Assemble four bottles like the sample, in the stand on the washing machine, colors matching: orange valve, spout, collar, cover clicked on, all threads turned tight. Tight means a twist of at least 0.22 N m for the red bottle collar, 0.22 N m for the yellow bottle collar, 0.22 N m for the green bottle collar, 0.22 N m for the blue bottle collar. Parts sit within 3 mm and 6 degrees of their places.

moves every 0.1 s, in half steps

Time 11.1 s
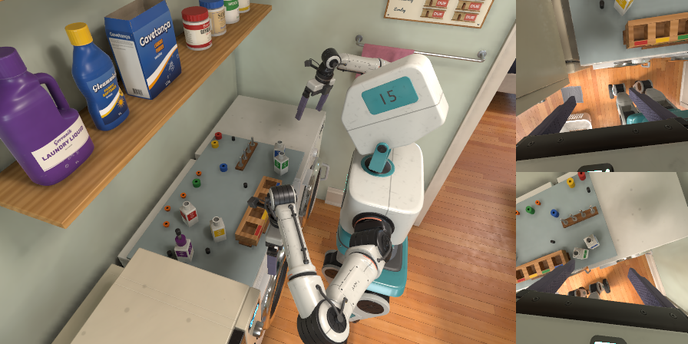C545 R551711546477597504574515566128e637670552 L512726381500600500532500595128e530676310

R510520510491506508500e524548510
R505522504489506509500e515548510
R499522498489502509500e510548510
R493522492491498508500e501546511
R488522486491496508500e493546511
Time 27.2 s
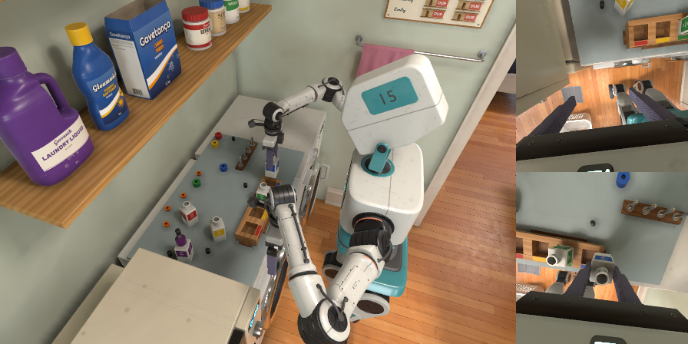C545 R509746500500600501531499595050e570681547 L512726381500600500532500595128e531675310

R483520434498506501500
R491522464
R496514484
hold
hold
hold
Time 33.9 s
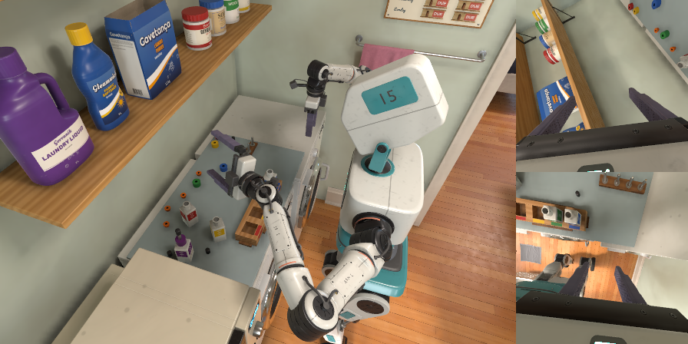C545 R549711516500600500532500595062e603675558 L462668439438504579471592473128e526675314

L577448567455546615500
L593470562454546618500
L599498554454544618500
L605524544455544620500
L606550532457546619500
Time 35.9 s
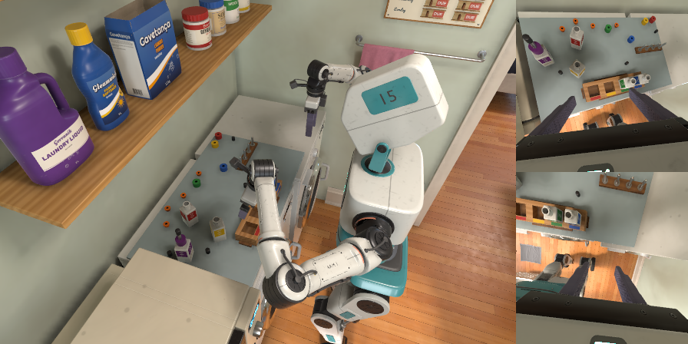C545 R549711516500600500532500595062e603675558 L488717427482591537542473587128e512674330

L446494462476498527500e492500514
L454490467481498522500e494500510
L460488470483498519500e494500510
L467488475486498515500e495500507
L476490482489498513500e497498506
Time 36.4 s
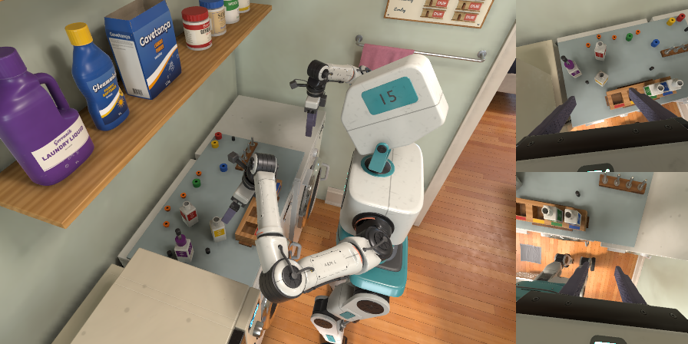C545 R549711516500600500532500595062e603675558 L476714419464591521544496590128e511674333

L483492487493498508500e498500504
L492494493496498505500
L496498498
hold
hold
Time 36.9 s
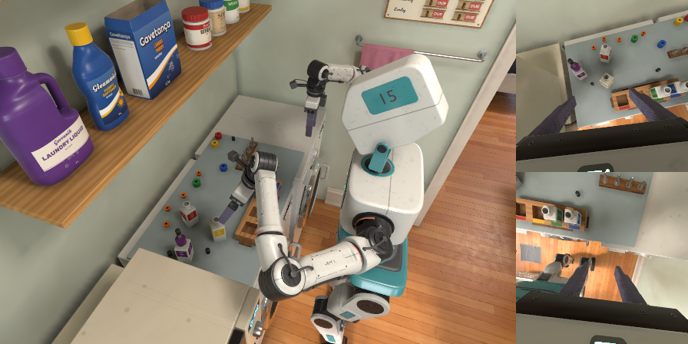C545 R549711516500600500532500595062e603675558 L474713417461590518543500590128e510674334

L491506505500490496460
L484514512496480489460
L474532519495470482460
L465550524494460478460
L462564526495454475500
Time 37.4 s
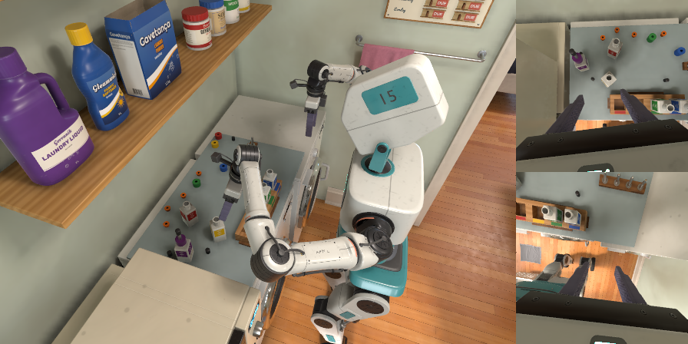C545 R549711516500600500532500595062e603675558 L468721422472596505517499599088e505673345

L463572528498454476500
L464576530501456477500
L465578531502456476500
L468572529503460477500
L471562526505466484500
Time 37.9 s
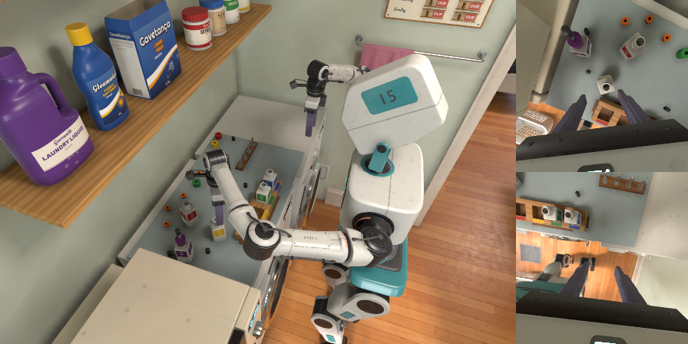C545 R549711516500600500532500595062e603675558 L458742430495600498475500597076e499682365

L479544519505474488500
L488528511503484494500
L494512506503492498500
hold
hold
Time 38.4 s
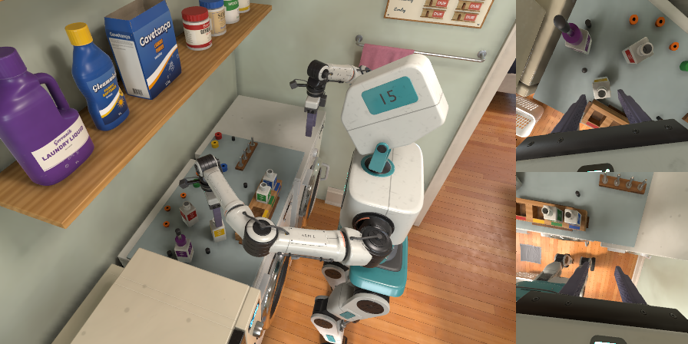C545 R549711516500600500532500595062e603675558 L456747432500600501465500593076e498686370

hold
hold
L498518501
L497536499
L499546498
L500550500
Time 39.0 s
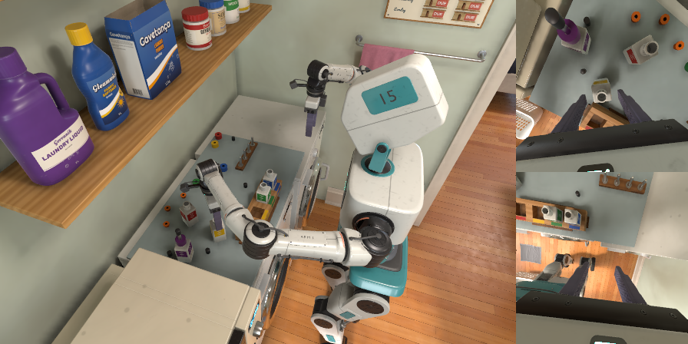C545 R549711516500600500532500595062e603675558 L455754432500600501465499594076e497689369

L500548500
L500540500
L500530500
L500520500
L500510500
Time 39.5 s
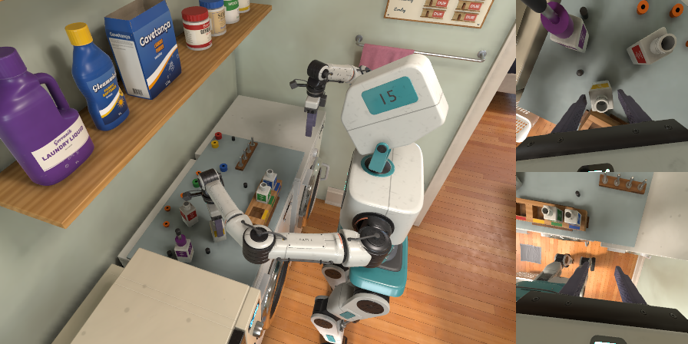C545 R549711516500600500532500595062e603675558 L455763432500600501465499594076e497694369

L500504500
hold
L500500500498502501471
hold
L500500500500500500500
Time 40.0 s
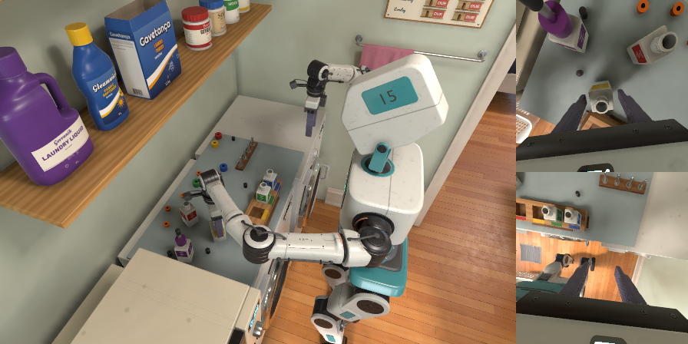C545 R549711516500600500532500595062e603675558 L455764432500600500465500594076e497694369

hold
hold
hold
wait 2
L500472500
L503444501
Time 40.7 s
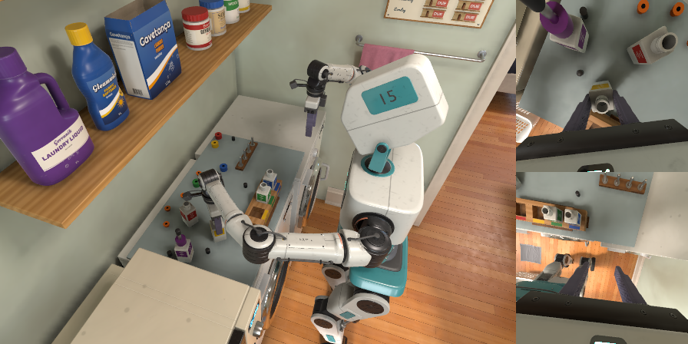C545 R549711516500600500532500595062e603675558 L455762432500600500465500594050e497693369

L514428508500508500500
L534426520500518500500
L562438536500532500500e506462506
L586458550499546498500
L599480557499552498500
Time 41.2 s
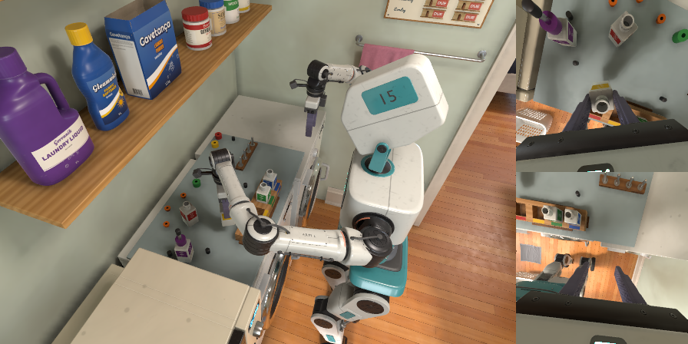C545 R549711516500600500532500595062e603675558 L466746438499600501483499599050e498684371

L602498559500554500500
L595512554500550500500
L582520548501542497500
L558522534501530497500
L533522518499518498500
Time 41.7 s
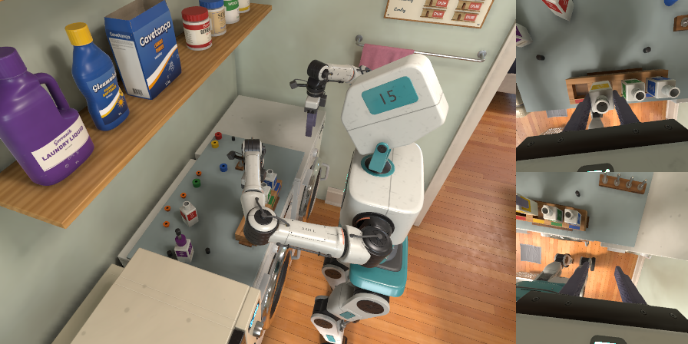C545 R549711516500600500532500595062e603675558 L491747453500600500529500596050e498685378

L514514508
L504504502502502499500
hold
hold
L497516499500498500500
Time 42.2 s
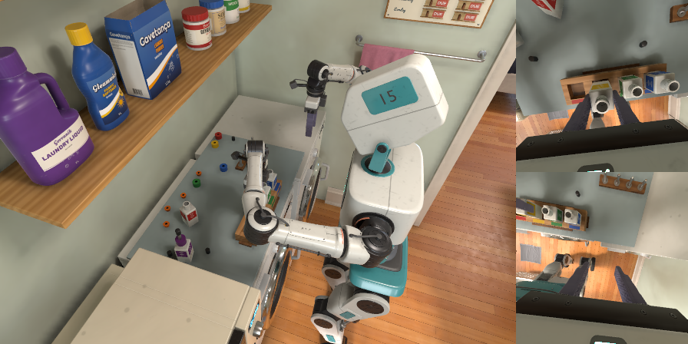C545 R549711516500600500532500595062e603675558 L494749454500600501534499594050e498686379

L496534498
L496542498
L498540501
L500532500
L500522500
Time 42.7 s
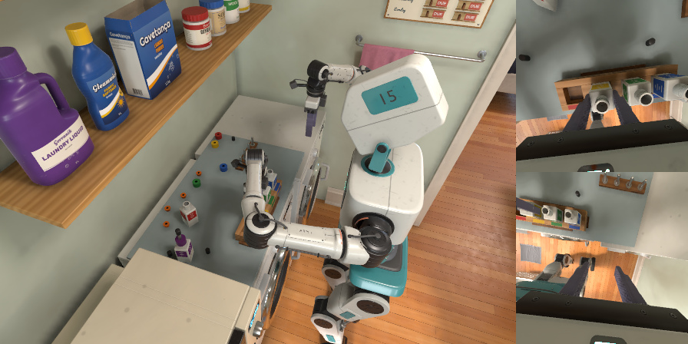C545 R549711516500600500532500595062e603675558 L493759454500600500534499594050e497691379

L500510500
hold
hold
L500502500500500500512
hold
hold
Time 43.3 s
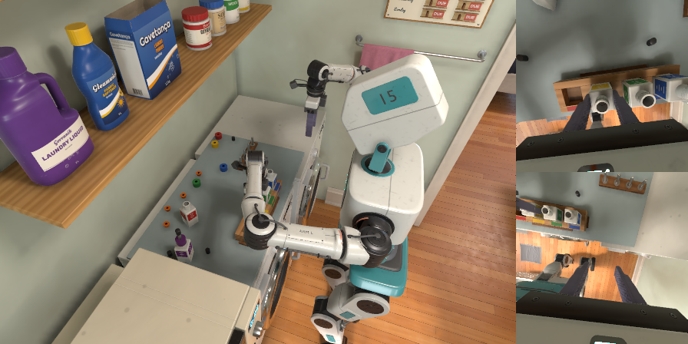C545 R549711516500600500532500595062e603675558 L493761454500600501534499594050e497691378

hold
hold
hold
L500486500
L500464500
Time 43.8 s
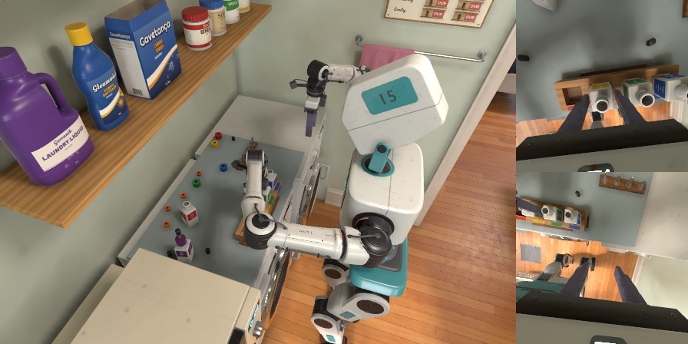C545 R549711516500600500532500595062e603675558 L493759454500600501533499594062e497691378

L500444500
L500428500
L500432500e507460505
L500450500
L500472500
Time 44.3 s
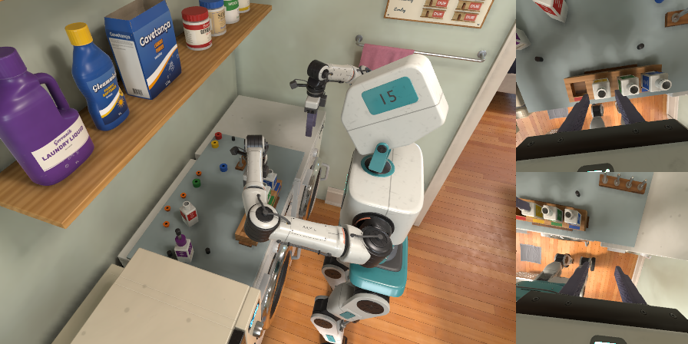C545 R550711516500600500532500595062e603675558 L493743454500600501534499594062e499682379

hold
L500498500
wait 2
B500500497
B500500487
B500500472
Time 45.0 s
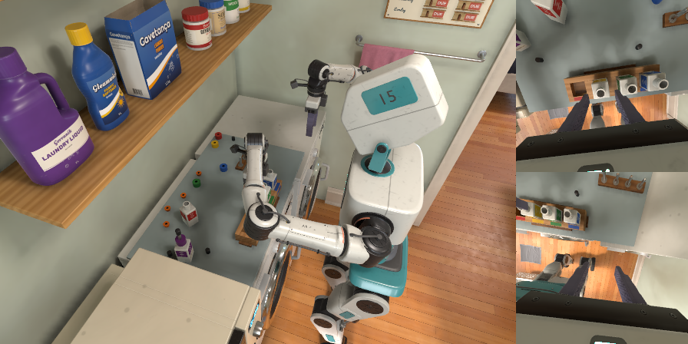C545 R551711517500600500534500594062e605675558 L494742456500600501535499594062e498682381

L501500502 B500500458
R504500502 B500500446
L501500502 B500500438
L501500502 B500500432
B500500430
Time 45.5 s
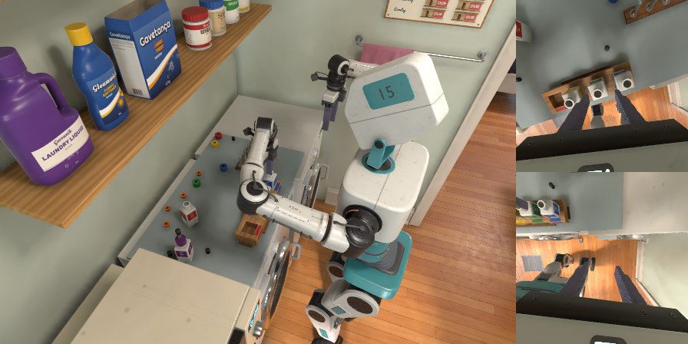C545 R572711526500600500553500585062e634675555 L503742479500600501554499584062e492682404

B500500431
R500500500 B500500435
L500500500 B500500442
B500500452
B500500464
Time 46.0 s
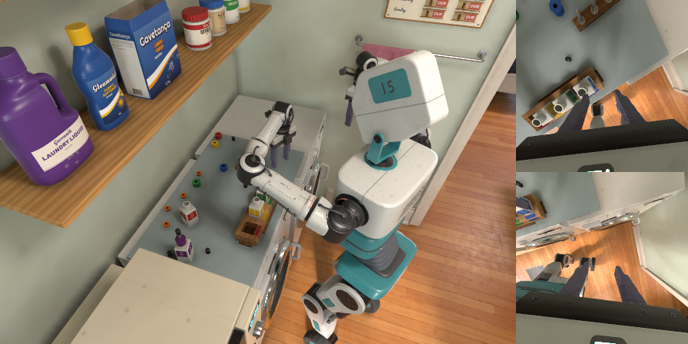C545 R598711531500600500571500570062e664675544 L520742501500600500572500569062e491682432

L498500499 B500500478
R498500499 L498500499500500500500
R496500500 L497500498
hold
R500500500
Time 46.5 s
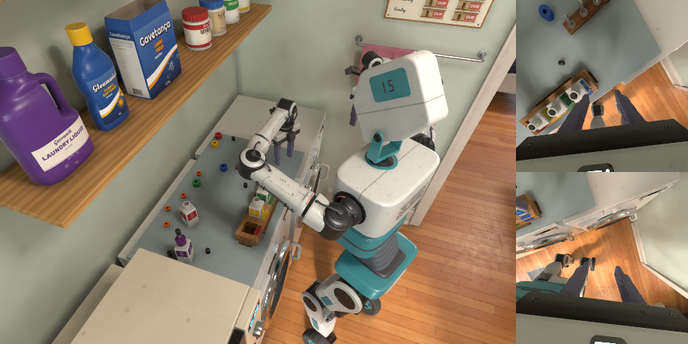C545 R601711531500600500574500567062e669675542 L522742504500600500575500566062e491682436

hold
hold
hold
E503500
E521502
E551504
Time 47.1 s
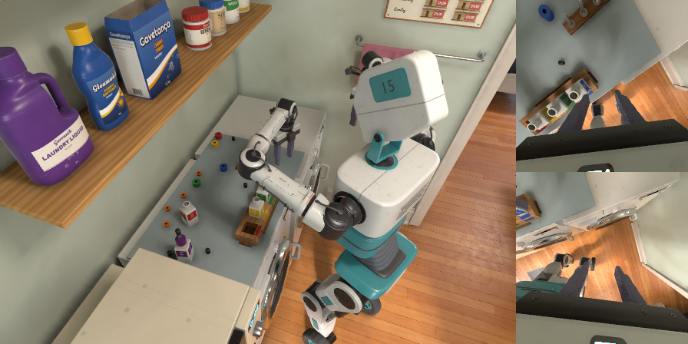C545 R601711531500600500574500567062e669675542 L522742504500600500575500566062e491682436

E585507
E608509
E615510
E603509
E573506
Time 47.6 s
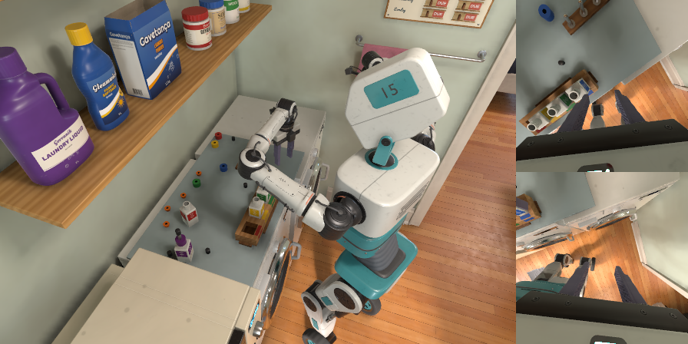C545 R601711531500600500574500567062e669675542 L522742504500600500575500566062e491682436

hold
hold
hold
hold
hold
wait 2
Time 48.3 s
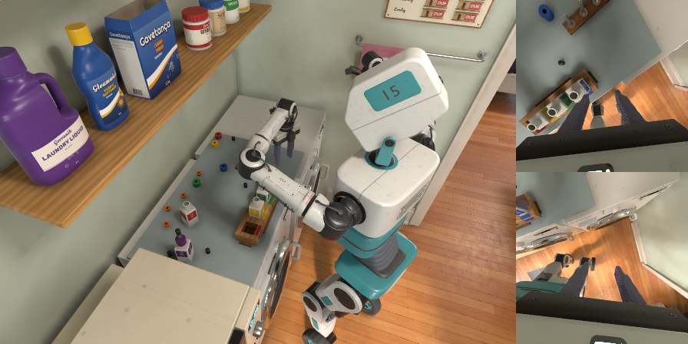C545 R601711531500600500574500567062e669675542 L522742504500600500575500566062e491682436

L479490488501490502513
L454480476501480502500
L428474463503468501500
L409476451503458503500
L399482446502454506500
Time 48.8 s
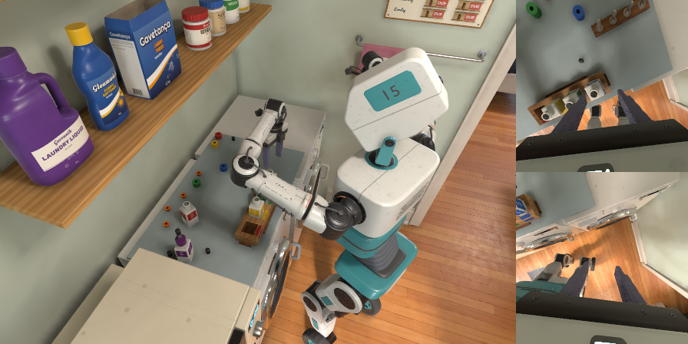C545 R601711531500600500574500567062e669675542 L507737496498600502557499582075e485680425

L395490445502452506500
L394498443501452504500
L394504443499452504500e482500434
L394508443500450506500
L397512444500452506500
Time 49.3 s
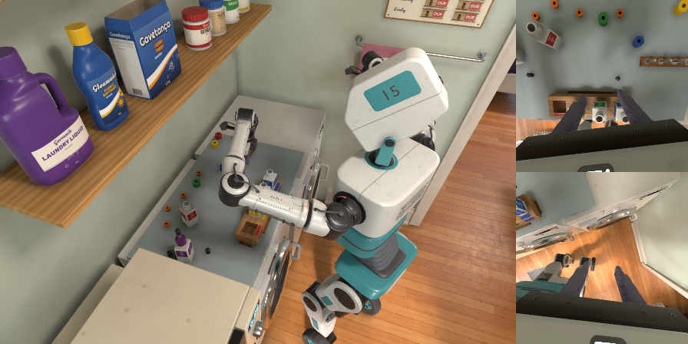C545 R601711531500600500574500567062e669675542 L478737481493600501514500599075e478681406

L397516444500452506500
L394518443498452507500
L396518442497454505500
L398520442497454505500
L399522444498452507500
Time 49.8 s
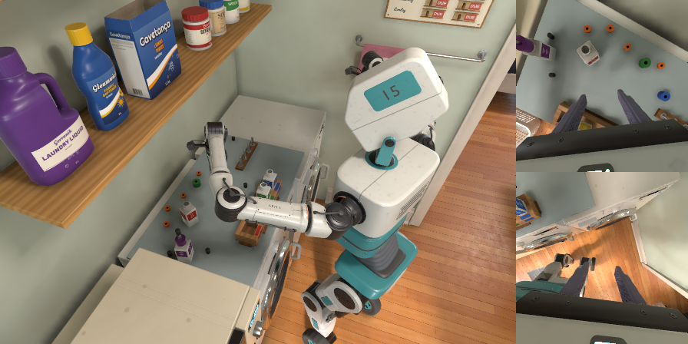C545 R601711531500600500574500567062e669675542 L449742465489599496468501595075e476684396

L399520446498452507500
L407518449497458505500
L419516456497464505500
L442510467497474505500
L464506481499482503500
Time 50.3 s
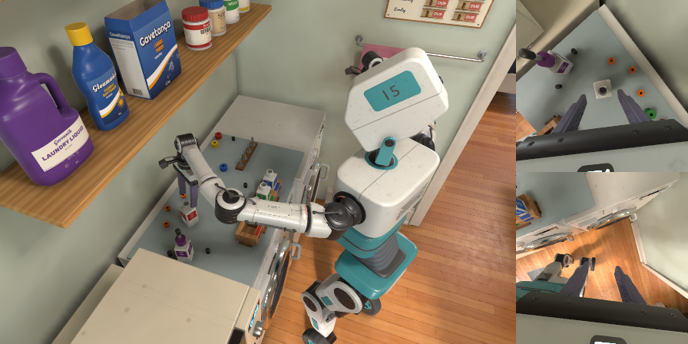C545 R601711531500600500574500567062e669675542 L425746452488599489435501576075e476687397

L482502491499492503500
hold
hold
L498518501
L498536501e499504498
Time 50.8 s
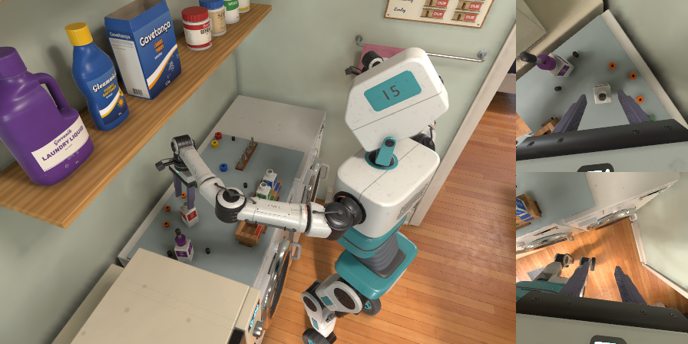C545 R602711531500600500574500567062e669675542 L423748451487598488433500574075e476688398

L500548500e499508496
L501548502e497522497
L500546500e497522497
L500540500
L500530500
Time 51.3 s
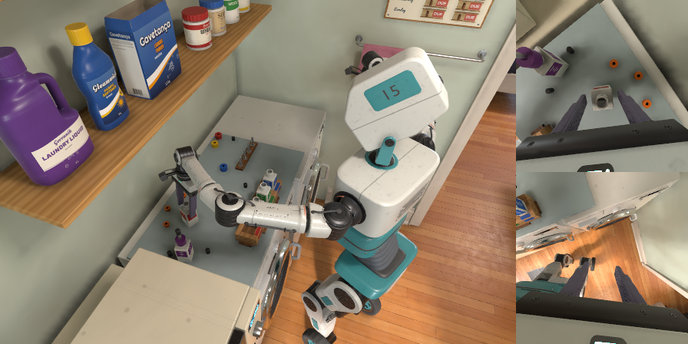C545 R601711531500600500574500567062e669675542 L423760451487598488433500574075e475692398

L500520500
L500510500
hold
hold
L501500502500500500472
hold
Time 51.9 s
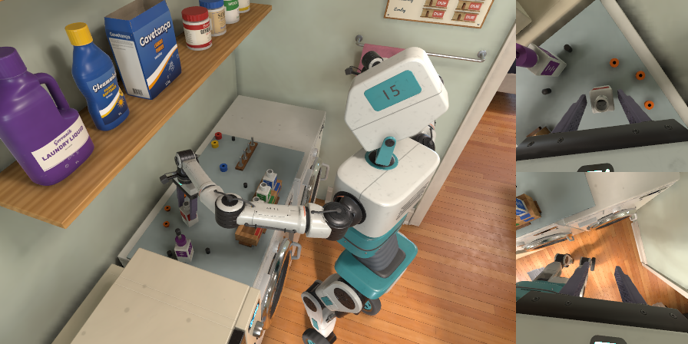C545 R601711531500600500574500567062e669675542 L423764451487598488433500574075e475693398

hold
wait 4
L500500500500500500497
hold
hold
L506476498500498500500
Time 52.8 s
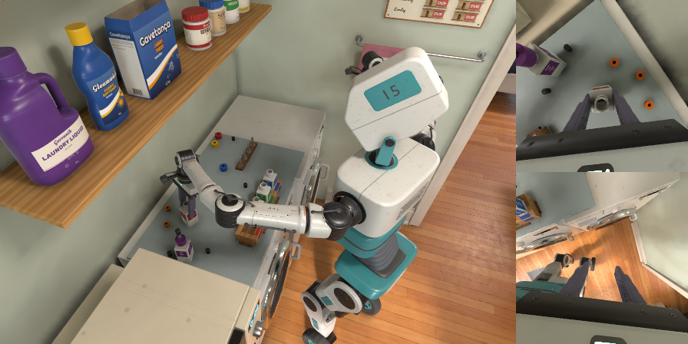C545 R601711531500600500574500567062e669675542 L423764451487598488433500574050e475693398

L515452495500496500500
L546442486500490500500
L578446480500484500500
L599454473500478500500
L611466471499476498500
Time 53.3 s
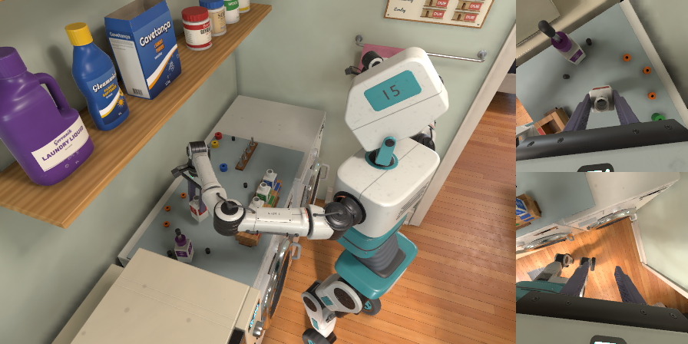C545 R601711531500600500574500567062e669675542 L438750447487598487424499565050e476688386

L616476469499474496500
L618484468499474496500
L618492468499474496500e509494463
L616498469499474496500
L609506472499476496500
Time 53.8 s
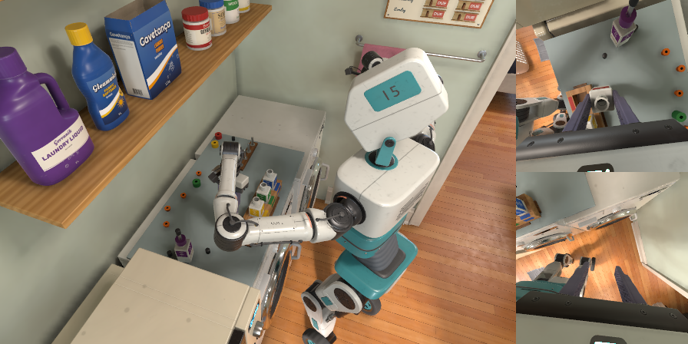C545 R601711531500600500574500567062e669675542 L467746439491598485412499548050e478687373

L595512476499478498500
L568516483499484498500
L543516490499490496500
L521510495
hold
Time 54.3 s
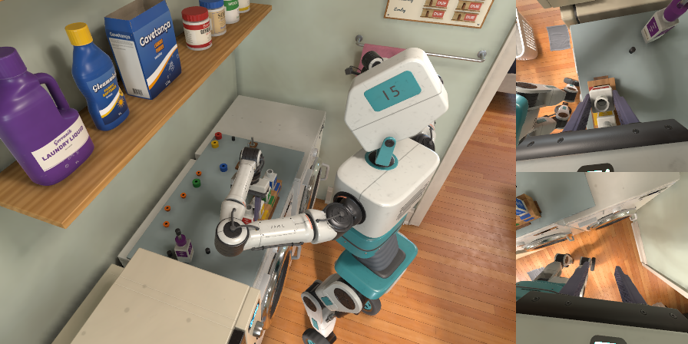C545 R601711531500600500574500567062e669675542 L486749434494598483406500534050e478688371

hold
hold
L498518501
L498534501
L498542501
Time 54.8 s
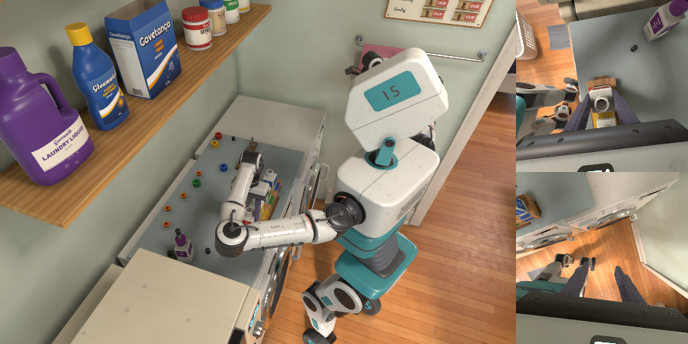C545 R601711531500600500574500567062e669675542 L486754434494598483406500534050e478690371

L500540500
L500532500
L500520500
L500510500
hold
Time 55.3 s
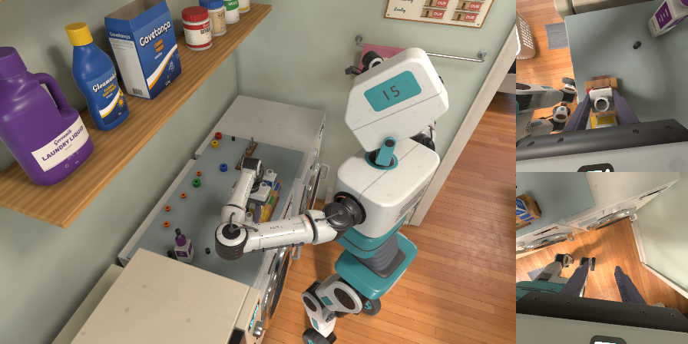C545 R602711531500600500574500567062e669675542 L486760434494598483406500534050e478692371

hold
L500502500500500500500
L500500500
hold
hold
hold
L500500500500500500512
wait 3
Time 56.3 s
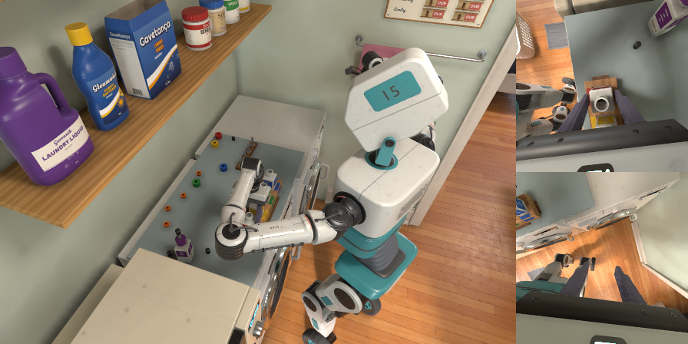C545 R601711531500600500574500567062e669675542 L486760434494598484406500534062e478692371

hold
L500482500
L500458500500500500484
L500436500
L498424501
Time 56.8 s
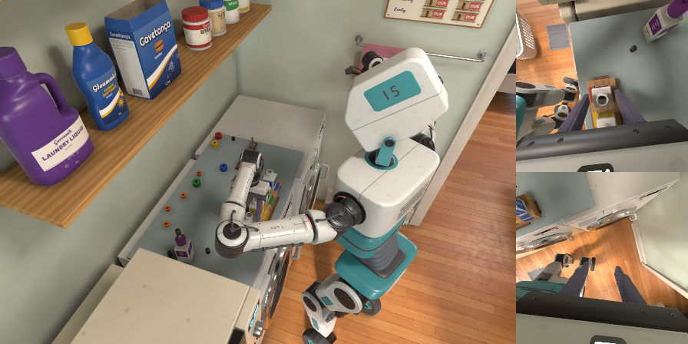C545 R601711531500600500574500567062e669675542 L486749434494599484406500534062e478690371

L481434506498508501500
L458456512496520501500
L427484523494534502500
L402504533493546504500e494492532
L390518537492550507500
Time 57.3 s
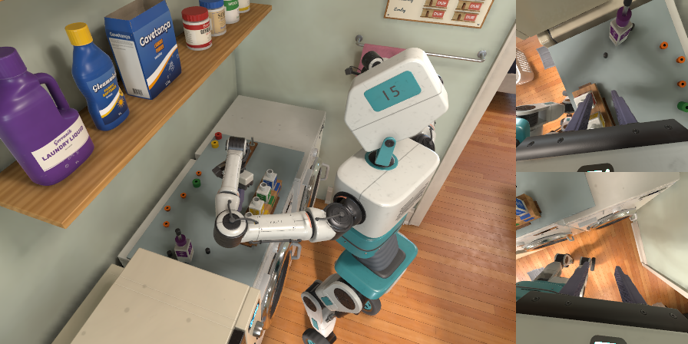C545 R601711531500600500574500567062e669675542 L471742439489598482417501556046e477686376

L388524536492552509500
L388532536494552508500
L388536538497552510500
L389538540498552511500
L391540539498550511500
